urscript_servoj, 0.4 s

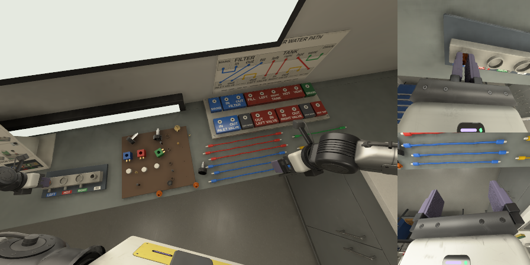R joints -47 138 19 135 84 -38 45, 370 -269 261, 7 5 -100, 52 -85 -1, 94. L joints 8 101 -86 92 128 -15 -19, 103 694 63, 0 0 -100, 34 -94 0, 9. Torso joints 543. Base. Head 12 69. Camera 215 12 767, 36 8 -93, 21 -98 0
servoj([-0.8132, 2.4043, 0.3305, 2.3565, 1.4640, -0.6695, 0.7920]) # right
rq_move(0) # right
servoj([0.1388, 1.7689, -1.4982, 1.5980, 2.2402, -0.2698, -0.3284]) # left
rq_move(230) # left
set_torso([0.543])
set_base([0.000, 0.000, 0.0000])
set_head([0.2114, 1.1986])

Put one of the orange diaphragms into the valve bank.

servoj([0.1388, 1.7675, -1.4993, 1.5968, 2.2406, -0.2688, -0.3289]) # left
rq_move(202) # left
set_base([0.000, 0.000, 0.0001])
